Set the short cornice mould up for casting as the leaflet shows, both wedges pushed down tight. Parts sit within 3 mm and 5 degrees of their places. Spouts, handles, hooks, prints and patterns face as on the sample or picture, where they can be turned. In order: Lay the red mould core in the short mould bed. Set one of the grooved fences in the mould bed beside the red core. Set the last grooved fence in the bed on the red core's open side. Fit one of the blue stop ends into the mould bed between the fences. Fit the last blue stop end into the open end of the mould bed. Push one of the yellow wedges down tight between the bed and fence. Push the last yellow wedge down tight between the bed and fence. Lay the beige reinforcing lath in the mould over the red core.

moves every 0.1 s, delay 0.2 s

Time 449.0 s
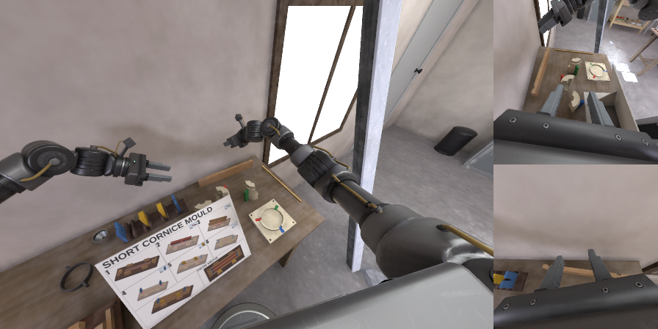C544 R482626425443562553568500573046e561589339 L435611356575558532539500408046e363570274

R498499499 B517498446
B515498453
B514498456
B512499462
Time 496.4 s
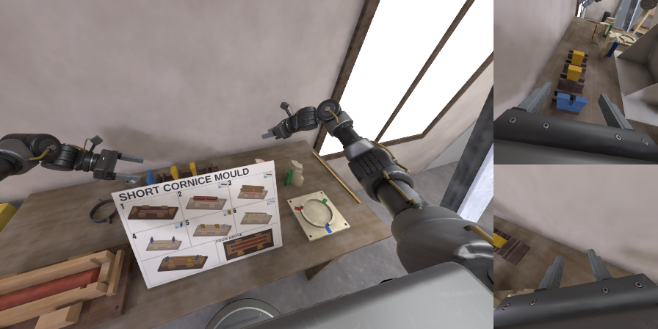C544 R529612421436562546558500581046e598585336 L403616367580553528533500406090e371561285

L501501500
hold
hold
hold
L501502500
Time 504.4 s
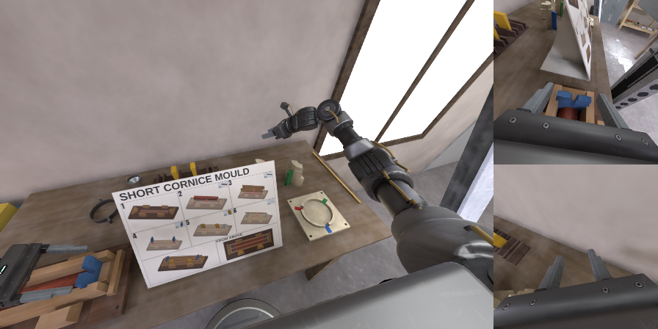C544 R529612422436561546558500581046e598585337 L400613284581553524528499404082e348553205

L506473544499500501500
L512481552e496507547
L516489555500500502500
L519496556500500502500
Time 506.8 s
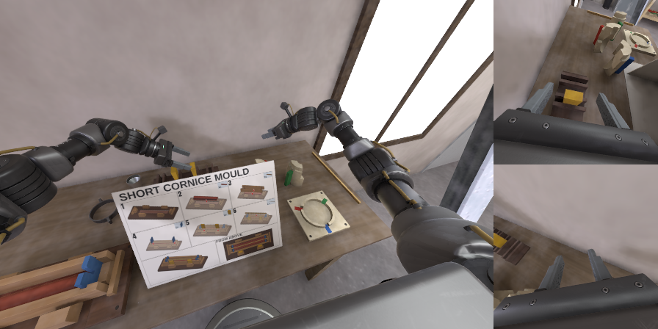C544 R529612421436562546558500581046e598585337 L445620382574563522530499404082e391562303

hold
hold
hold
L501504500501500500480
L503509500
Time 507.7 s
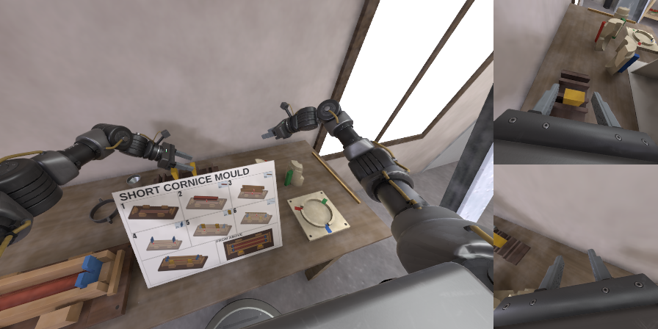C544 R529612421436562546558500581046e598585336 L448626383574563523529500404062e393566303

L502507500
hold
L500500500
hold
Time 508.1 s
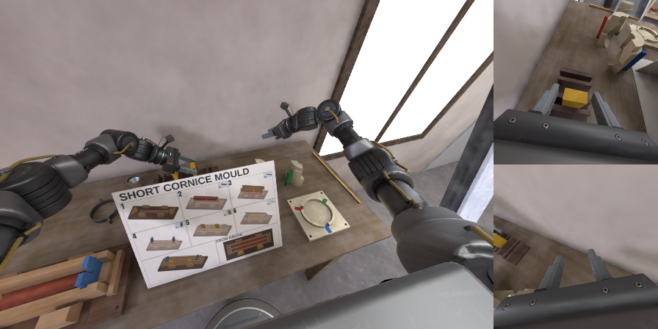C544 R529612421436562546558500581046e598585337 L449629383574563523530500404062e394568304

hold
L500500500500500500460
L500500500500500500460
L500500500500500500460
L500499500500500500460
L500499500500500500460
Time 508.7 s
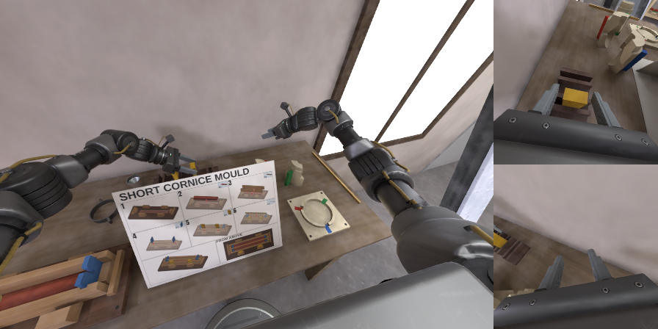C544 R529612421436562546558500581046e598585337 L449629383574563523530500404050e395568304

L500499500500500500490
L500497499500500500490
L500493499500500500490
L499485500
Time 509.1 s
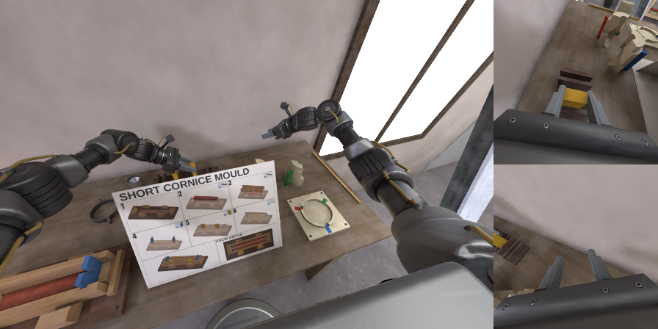C544 R529612421436562546558500581046e598585336 L449629383574563523530500404038e394568304

L500477500
L498470496
L494466490
L485464481500499500500
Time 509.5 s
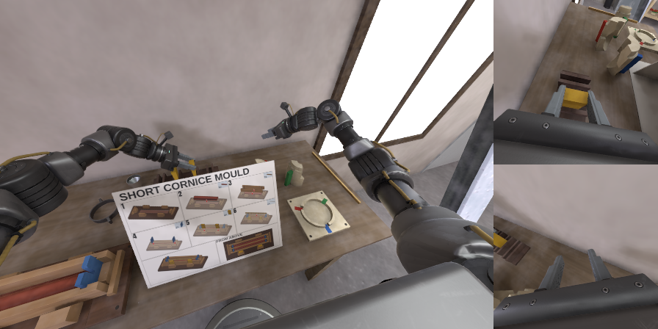C544 R529612421436562546558500581046e598585336 L449622383574563523530500404038e392563303

L478463473500496500500
L470465466500492499500
L466470463500489499500
L461476461500485499500
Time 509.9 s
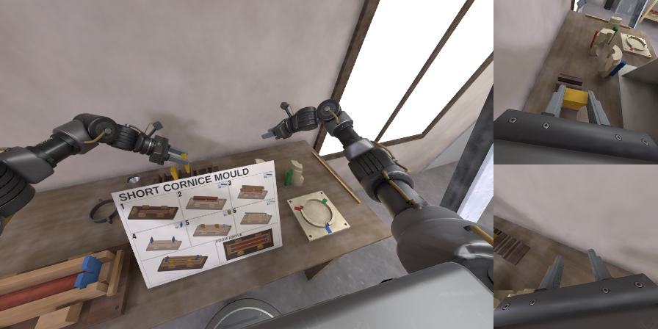C544 R529612421436561546558500581046e598585336 L443608375573563526533500406038e377559292

L460482462500483499500
L459486461501482499500
L458490460501482499500
L458494459500483499500
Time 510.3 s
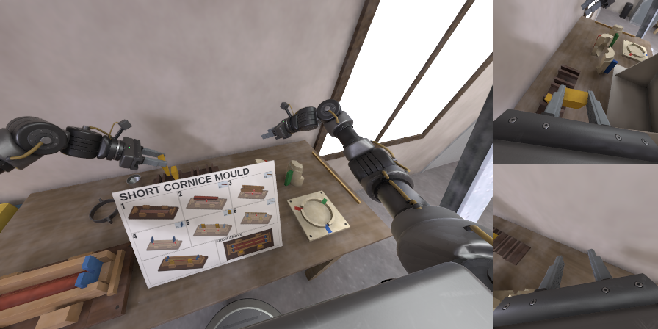C544 R529612421436561546558500581046e598585336 L427599361566562541552500415038e359560269

L459496458500482499500
L460498457501482499500
L460499456501482499500
L461499455501482499500
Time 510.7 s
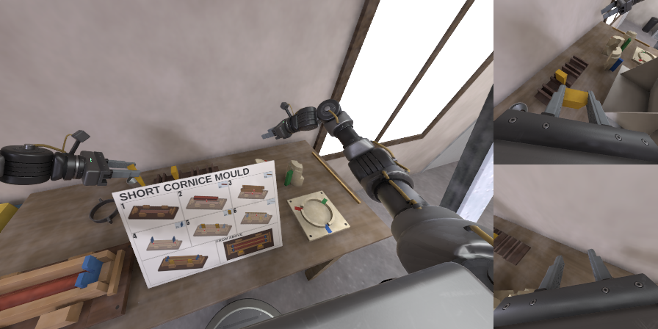C544 R529612421436562546558500581046e598585336 L411597344555561557572500431038e349560244

L462499454500482499500
L462500453500482500500
L463500453501482500500
L463500452501482500500
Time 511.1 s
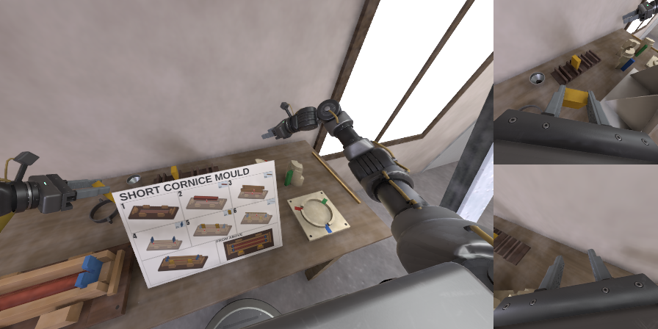C544 R529612422436561546558500581046e598585337 L394597324537560571588500453038e347555217

L464500451501482500500e516480435
L465500450500482499500e521481437
L466500450501482499500e525483436
L466500449501482500500
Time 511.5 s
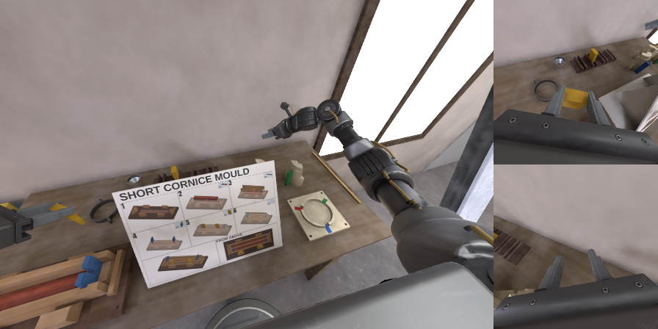C544 R529612421436561546558500581046e598585337 L381597308521559578596501473038e353547190

L466500449501481500500
L466502447500481500500
L468501448500482500500
L468502448501483500500
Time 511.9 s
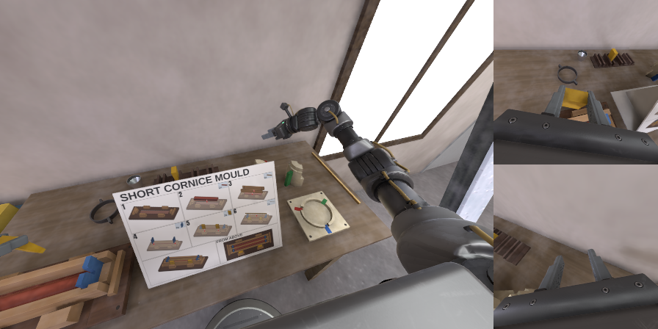C544 R529612422436562546558500581046e598585337 L366598285499558581600500502038e365541168

L468503447501484500500
L471506448501486500500e541502463
L474509452500490501500
L480513462500494500500
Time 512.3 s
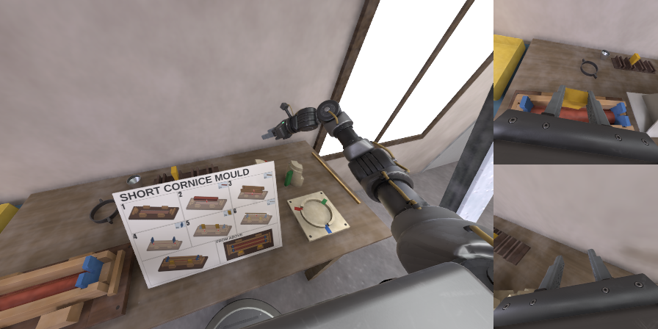C544 R529612422436561546558500581046e598585337 L354599264481557580597500523038e381538151

L485518474
L492519487500499500500
L496516496
L499510499
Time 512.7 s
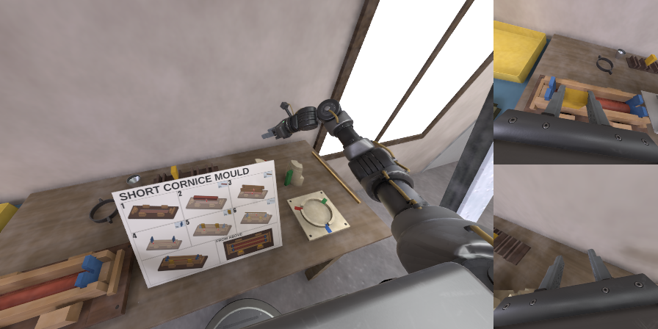C544 R529612422436561546558500581046e598585337 L348604253477557579596500528038e388541145

L500505500
hold
hold
L500500501
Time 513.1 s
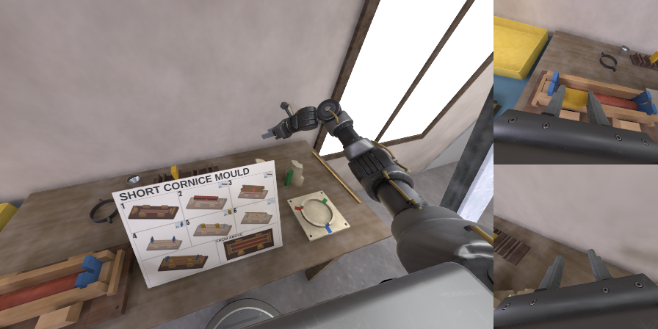C544 R529612422436562546558500581046e598585337 L347607253476557579596500529038e388543145

hold
hold
L501504500500499500500
L501509500
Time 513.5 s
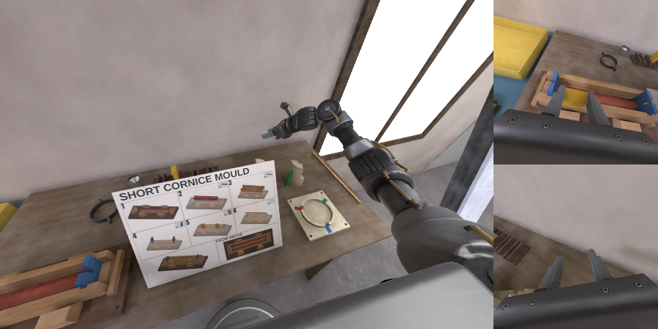C544 R529612421436562546558500581046e598585337 L347607253476557579596500529038e388543145

L501512501
L500513501
L500517501
L500520501
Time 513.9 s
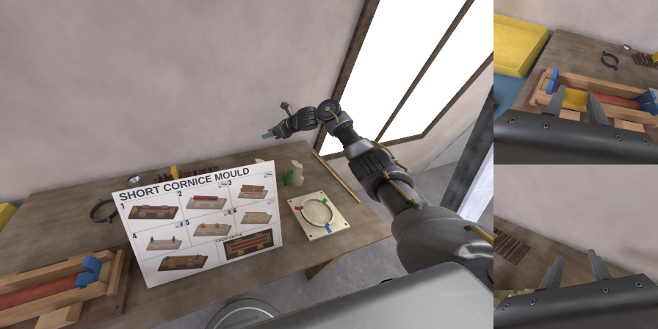C544 R529612421436562546558500581046e598585337 L348612253476557578596500529038e387546145

L500524502
Re500500500 L499525501e496520503
L500524502
L499519502
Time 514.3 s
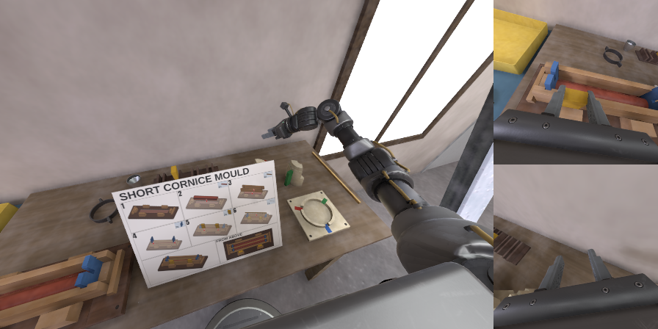C544 R528612422436561546558500581046e597585337 L347619254475556579596500530038e385552146

L500512501
hold
L500507500
hold
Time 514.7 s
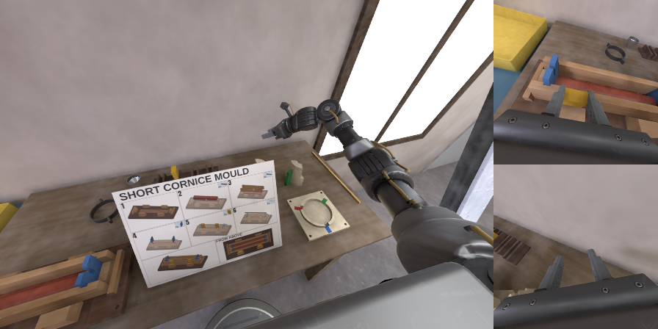C544 R528612422436561546558500581046e597585337 L347623254476557579596500529038e384555147

hold
L500510501
L500513501
L500516501
L500519501
hold
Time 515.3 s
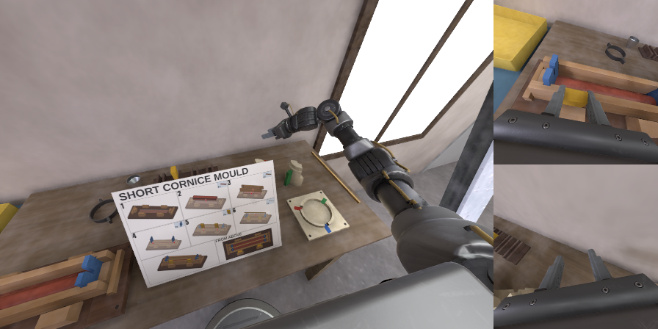C544 R528612422436561546558500581046e597585337 L346623254475557579596501529038e383555148

hold
L500512500
L500507500
L500503500
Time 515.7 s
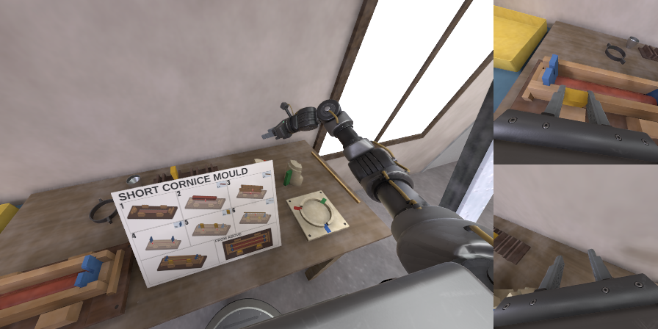C544 R528612422436561546558500581046e597585337 L346623254475556579596501529038e383556147

L500499500
L500498500
hold
hold
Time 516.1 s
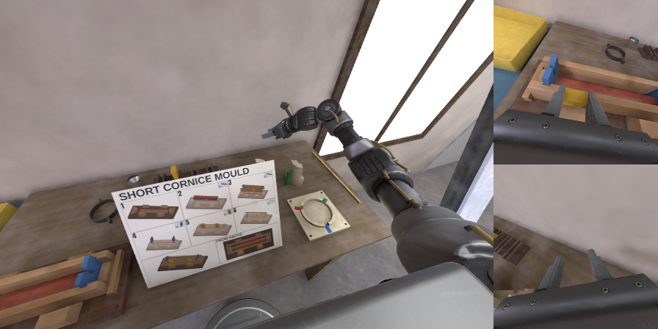C544 R529611422436562546558500581046e598585337 L347623254475556579596501529038e385555146

hold
hold
L500498500499500499516
hold
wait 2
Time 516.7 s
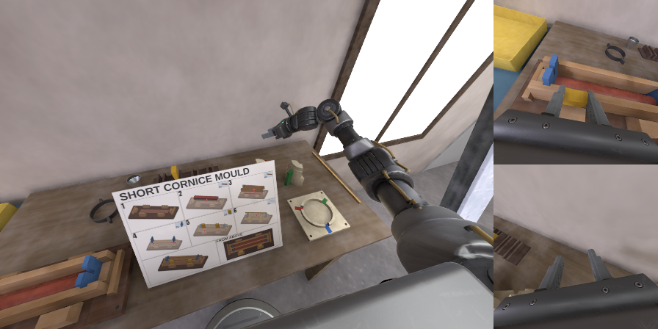C544 R529612422436562546558500581046e598585337 L347622254476556579596500529054e385555147

L501499498
L501494497
L502488495
L503483493
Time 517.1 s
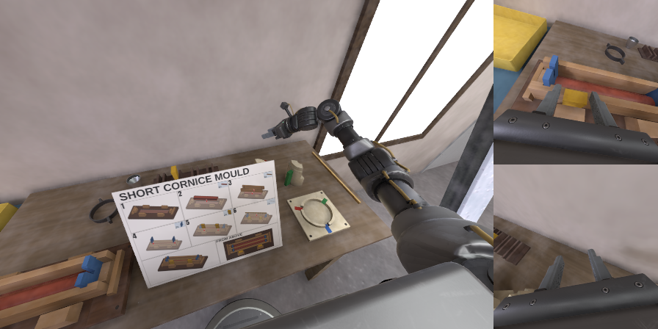C544 R529612421436562546558500581046e598585337 L348621253476557579596500529054e385553146

L505479496
L508476502500501500500e506486496
L514472513500503500500
L520471525500506500500
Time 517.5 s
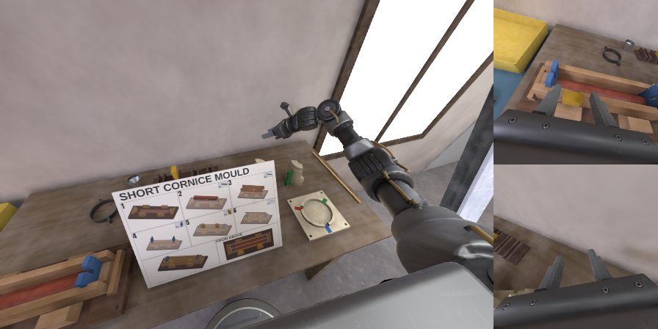C544 R529612422436561546558500581046e598585337 L349614252476557579596500529054e388548145

L525473539501511500500
L527480548501515500500
L528488554501519500500
L528495556501521500500
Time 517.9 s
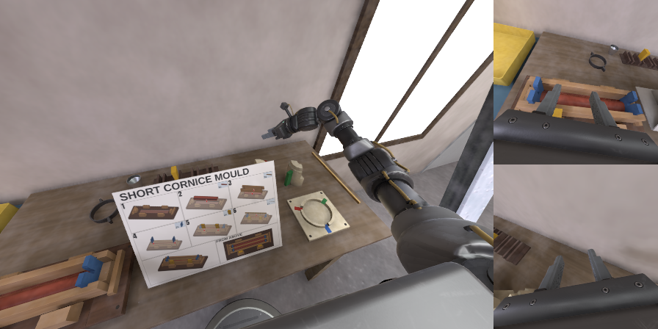C544 R528612422436561546558500581046e598585337 L359603268489557582599500513054e380543151

L527500557501521500500
L527503556501521500500
L527505556501521500500e462517558
L527507555501521500500
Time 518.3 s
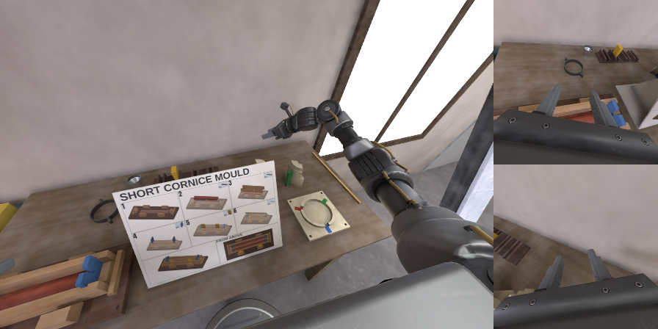C544 R529612421436562546558500581046e598585337 L369603288510556582599500488054e363545170

L527506555501520500500
L527507554501520500500
L528506554501521500500
L529506553500521500500
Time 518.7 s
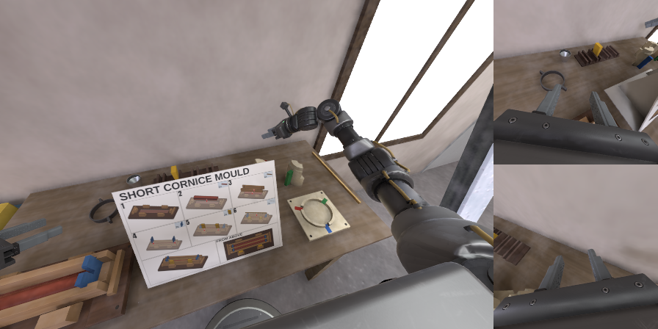C544 R529612422436562546558500581046e598585337 L380605309533555577592500461054e351551195

L529506552500521500500
L530505552500520500500
L531505552501521499500e502510575
L531504551501520499500e507506576
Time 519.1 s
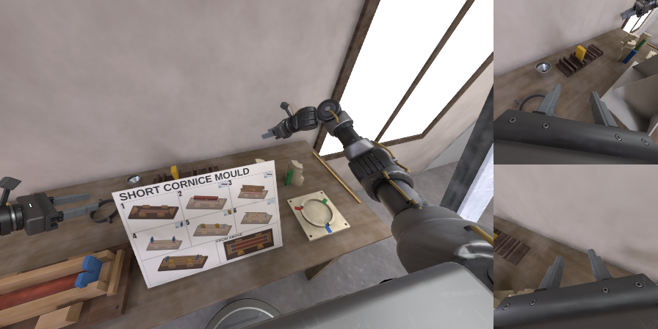C544 R529612422436562546558500581046e598585337 L391608330553555565577500436054e347557223

L532504550501520500500
L533503549500520500500
L534503548500521500500
L534504547500520500500
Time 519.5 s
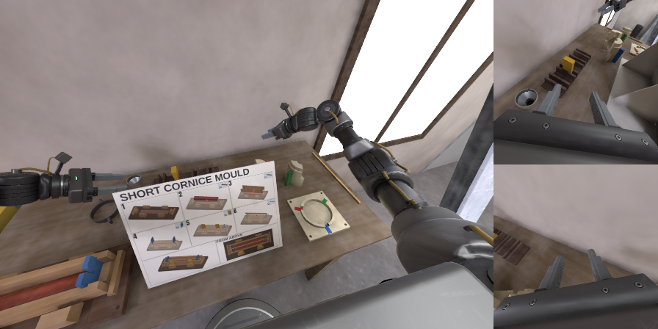C544 R529612421436562546558500581046e598585336 L404610350570553547556500417054e352560253

L536505546501518500500
L537508545501514500500
L534513538500509501500
L528518529500505501500
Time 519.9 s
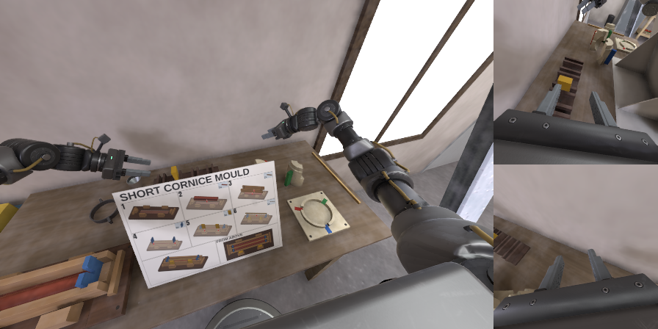C544 R529612421436562546558500581046e598585336 L417612368580553528534500406054e368558282

L519519518
L511516508
L505509503
L501505500500500500500
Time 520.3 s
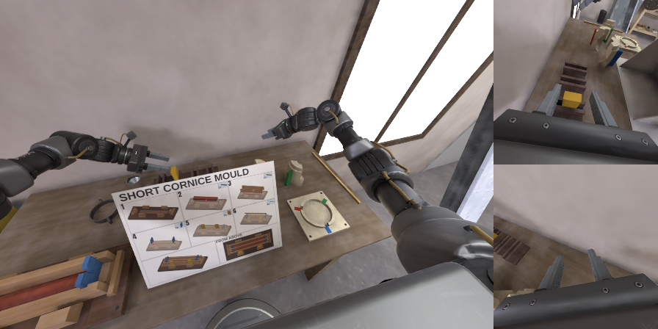C544 R529612421436562546558500581046e598585336 L426619376581553525529500404054e379561293

L501502500
hold
hold
hold
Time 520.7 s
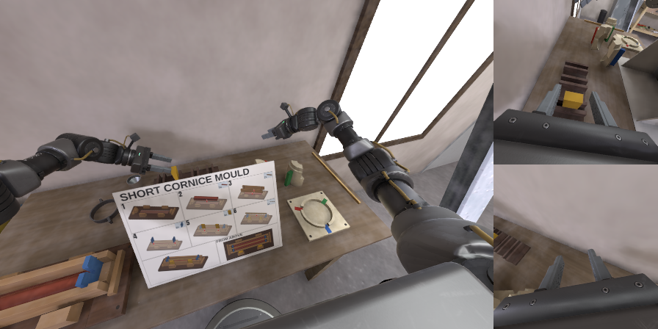C544 R529612421436562546558500581046e598585336 L427620377581553524529500404054e379562294

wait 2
L501505500500500500508
L503510501
L506517501
L508520502
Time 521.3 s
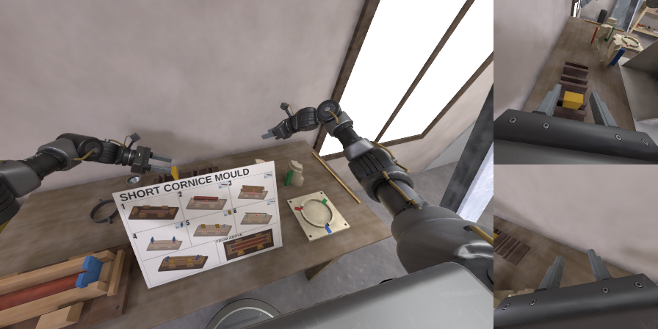C544 R529612422436562546558500581046e598585336 L427622377581553524529500404062e380563294

L507519502
L506513502
L503507501
hold
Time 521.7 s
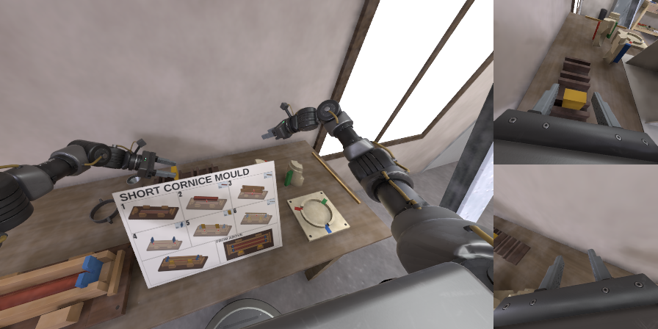C544 R529612421436562546558500581046e598585336 L430628377581553524529500404062e383567296

hold
hold
L500499500501499499460
L500499500501499499460
L500500499500500500460
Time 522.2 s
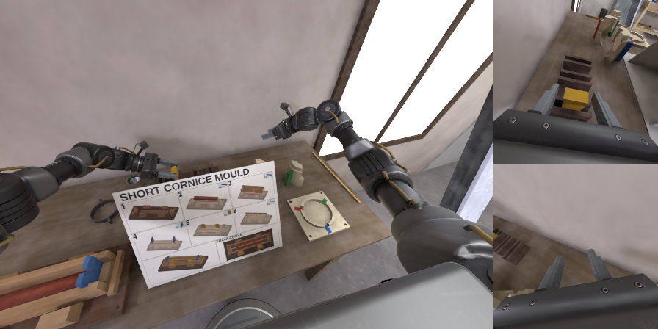C544 R529612421436562546558500581046e598585336 L430629378581553524529500404062e383568296

L500500499500500500460
L500500500500500500490
L500500500500500500490
R502499499 L500498500500500500490
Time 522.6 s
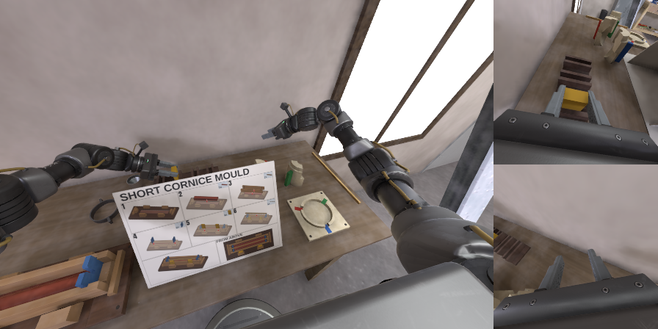C544 R529612421436562546558500581046e598585336 L430629377581553525530500404039e382568295

R506498498 L500494500
R515495495 L500486500
R526492491 L500478500
R537489486 L501473500500498500500
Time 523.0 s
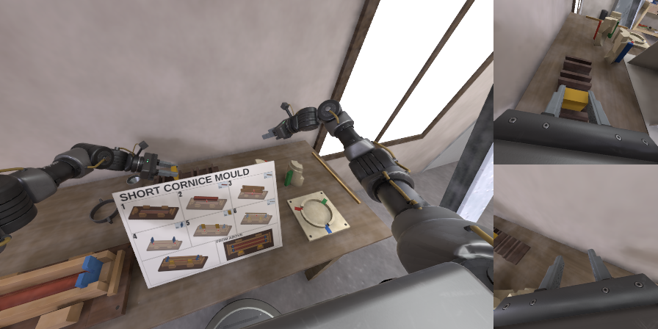C544 R530612421436562546558500581046e600585336 L430628377581553525530500405039e382567295

R547486483 L503471501500495500500
R553483481 L507471503500490499500
R555482481e543486480 L513472505500486499500
R554483481499500499500e542482479 L517473507501482498500
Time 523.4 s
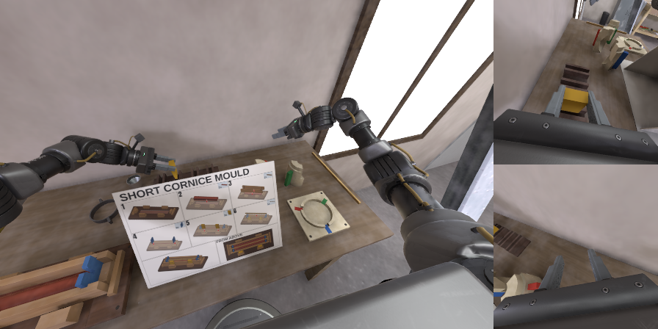C544 R545607416436561546559500581046e613583330 L431618378580553529534500406039e377563291

R554484480e543477476 L519473508501481498500
R551485482e540475475 L518474508501482498500
R543487485e532477478 L516476507501485499500
R533490489 L513481506501488499500
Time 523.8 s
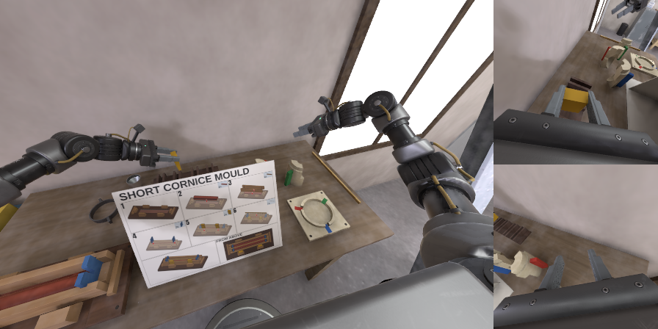C544 R567600408437562546559500581046e630575321 L437607381572551547555500416039e371564286

R521493492 L509486504501493499500
R511497496 L505493502
R504498498 L502497501
R501499500
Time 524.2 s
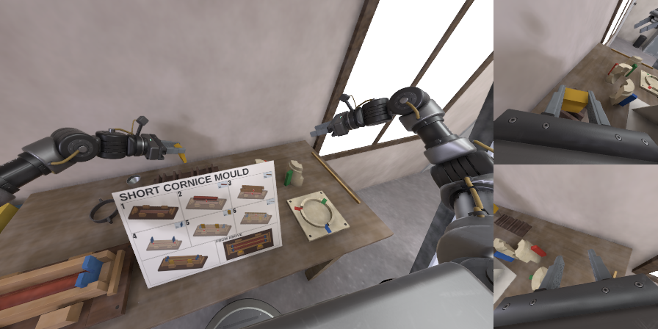C544 R578597404436562546559500581046e636571316 L442600383565549557566500425039e371563285

hold
hold
hold
B498500506
B493500516
